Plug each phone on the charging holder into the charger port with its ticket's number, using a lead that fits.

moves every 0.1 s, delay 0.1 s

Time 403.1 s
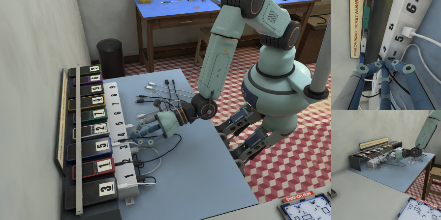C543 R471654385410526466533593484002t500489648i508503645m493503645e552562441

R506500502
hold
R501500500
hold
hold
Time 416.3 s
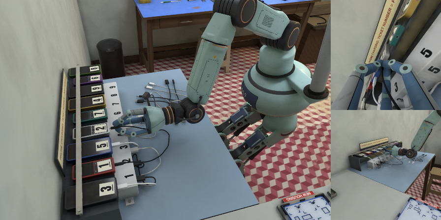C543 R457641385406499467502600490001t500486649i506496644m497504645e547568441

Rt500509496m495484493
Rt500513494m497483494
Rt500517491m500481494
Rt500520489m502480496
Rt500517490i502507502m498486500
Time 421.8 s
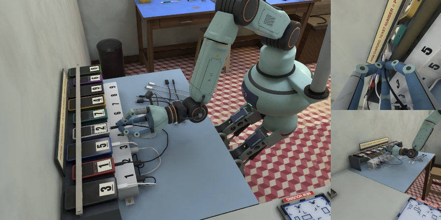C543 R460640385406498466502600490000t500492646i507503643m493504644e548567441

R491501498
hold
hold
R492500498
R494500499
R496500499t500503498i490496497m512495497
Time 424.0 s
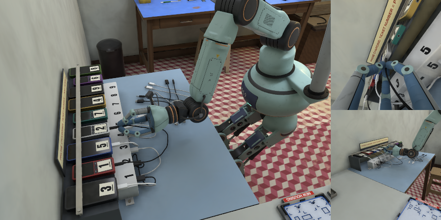C543 R460640385406498467502599490000t500493646i506504646m493504647e548567440

Rt500504498i491494492m514495491
Rt500506497i486492490m512496492
Rt500507496i482491487m510496493
R501500501t500508495i480491486
Rt500493500i500501499m493503501
Rt500483500i513508501m486507501
Rt500481501i515509501m485508501
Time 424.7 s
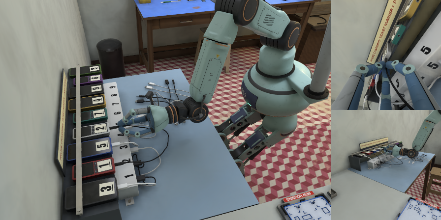C543 R460640385406498467502599490004t500490646i507504645m491505646e548567441

Rt500490501i513507502m491505501
Rt500500501i504502500m498501500
Ri499499500m502499500
Rt500503500
hold
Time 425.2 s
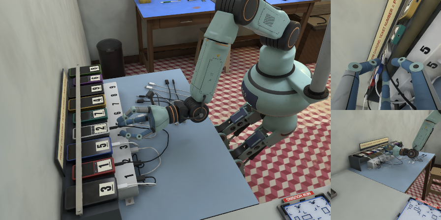C543 R461640385406498467502600490028t500479647i519511646m481511647e549567441

hold
Ri499500500
R501499500
R502499501
R503498501
R504494501
R507489502
R511482503
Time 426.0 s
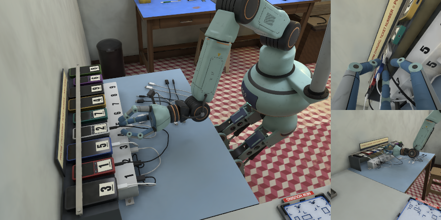C543 R462639386406498467502600490026t500479647i518511646m482510647e549565441

R514477504
R516473504
R517472504
R516473504
R513477504
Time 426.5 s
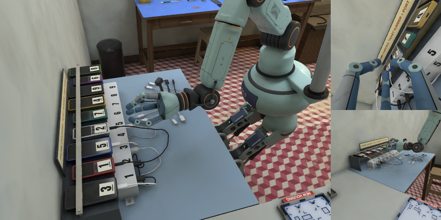C543 R470626388406498466502599490026t500479647i518511646m482510647e556553445

R507487502
R502495500
R500500500
hold
hold
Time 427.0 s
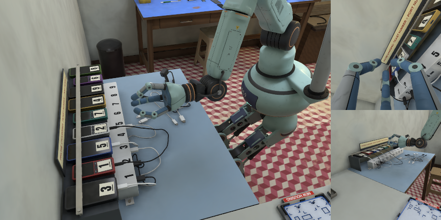C543 R473620389406498467502599490026t500479647i518511646m482510647e560548448

B501503500
B501507500
B502511500
B503516500
B504520500
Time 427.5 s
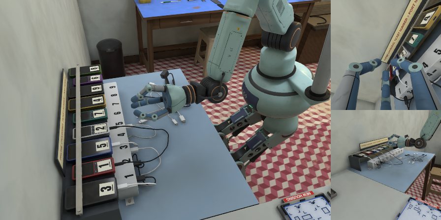C543 R474620386406498467502599490026t500479647i518511646m482510647e560548446

B504525500
B505528500
B506531501
B506533501
B506535500
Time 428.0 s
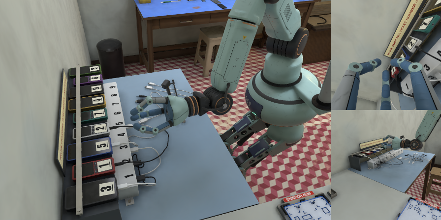C543 R475620371406498466502599490026t500479647i518511646m482510647e561548432

B507536500
B507537500
B507538501
B507538501
B507537500
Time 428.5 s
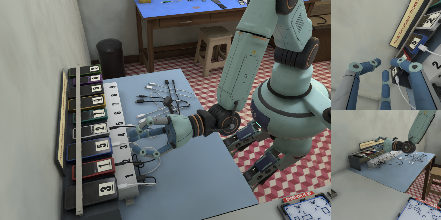C543 R477620350406498466502599490026t500479647i518511646m482510647e563548412

B506534500
B506532500
B505530500
B505527500
B504523501
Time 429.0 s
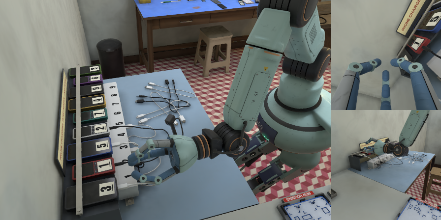C543 R479620332406498466502600490026t500479647i518511646m482510647e565548393

B503519501
B503515500
B502510500
B501506500
hold
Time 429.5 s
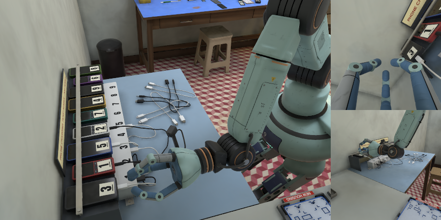C543 R479620323406498466502600490026t500479647i518511646m482510647e566548383

hold
hold
hold
hold
R500500509492505496500t500489500i509505500m491505500
R499501520482511491500t500485500i513507500m487508500
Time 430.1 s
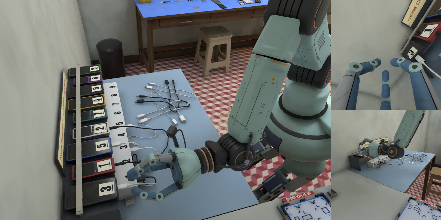C543 R480620323406498466502599490026t500479647i518511646m482510647e566548383

R499501527475515489500
R499501529472517489500i507504500
R499502530471519490500
R499503530470520491500
R498503530470520493500
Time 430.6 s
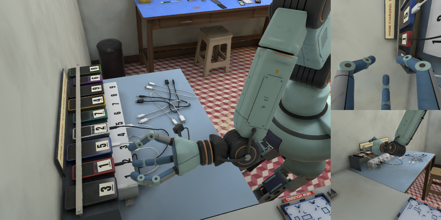C543 R478621338401508491511584446055t500464647i531518646m469518647e569545384

R498503530470521495500
R498503530470522496500
R498503528471522497500
R498504528471522499500
R498504528471523501500
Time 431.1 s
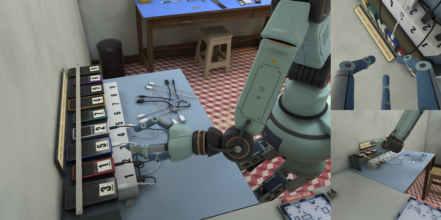C543 R477623355404521520490541409056t500464647i531518646m469518647e570543386

R497503527471524502500
R497504527472524502500
R498504527473524504500
R498504526474525505500
R497505526474525505500
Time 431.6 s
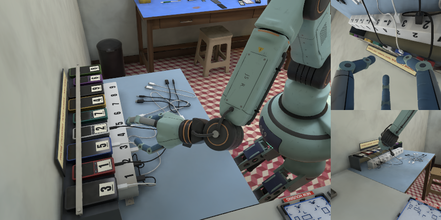C543 R476626370418536544450489414056t500464647i531518646m469518647e568542389

R497505526475525506500
R497505525476526507500
R497505526476528508500
R497505525477528508500
R498505525478528508500
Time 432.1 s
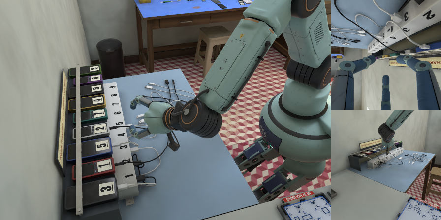C543 R475629385438553558422450462056t500464647i531518646m469518647e565542393

R498505526479528509500
R497506526480529510500
R497506525480529510500
R497507525481530509500
R497506526482531509500
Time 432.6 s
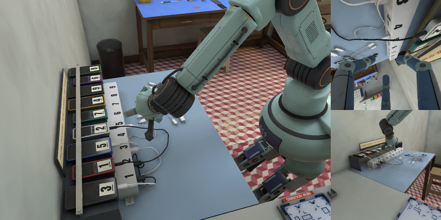C543 R474633399460569561430434527056t500464647i531518646m469518647e561543399

R497507526483531510500
R498507525484531510500
R498508526485532509500
R497508526485532509500
R497508525486532509500
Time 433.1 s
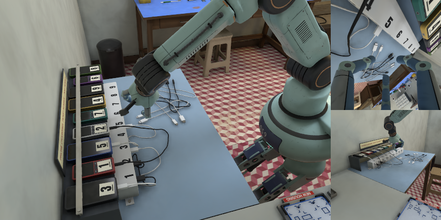C543 R473637413481582554473443578056t500464647i531518646m469518647e556544406

R498509525486533509500
R498510526487533508500
R498511526488533507500
R498511526488534507500
R498512526489534507500
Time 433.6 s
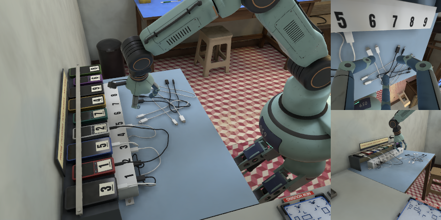C543 R472643426496592538534466588056t500464647i531518646m469518647e551547415

R498513526489534506500
R498514526489534505500
R498516526490535504500
R498517526490535504500
R499519526490534503500
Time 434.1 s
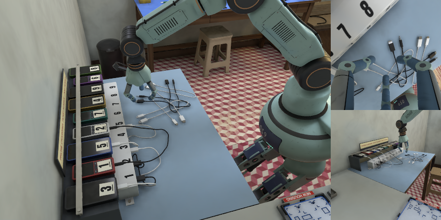C543 R471650439504598517584487553056t500464647i531518646m469518647e546551426

R499519523492530502500
R499518518494525501500
R500511510496514500500
R500504503498505500500
R500500500
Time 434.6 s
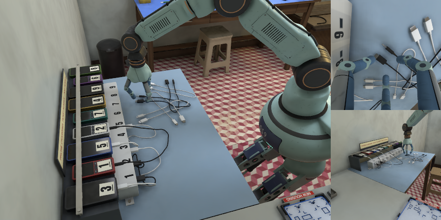C543 R470660450506600501600494507056t500464647i531518646m469518647e542557435

hold
hold
hold
Ri496497502m504497502
hold
Ri495498502m504497502
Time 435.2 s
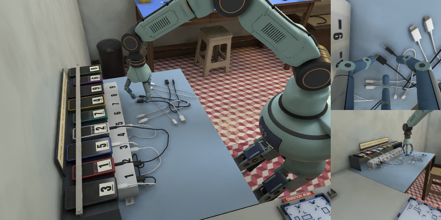C543 R470660449506600500600494507054t500464647i530517647m470517648e542557435

Ri495498501m505497501
Ri494497501m506497501
Ri494496500m507496500
Ri493496499m508496499
Ri492495498m508495498
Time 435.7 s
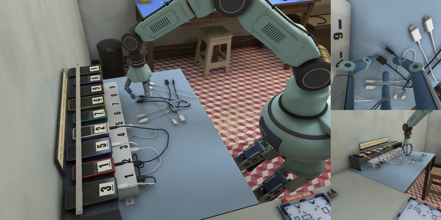C543 R470660449506600500600494507042t500464647i522513649m478513649e542557435

Ri492495498m508495498
Ri493496498m507496498
hold
hold
R502505497501510501500
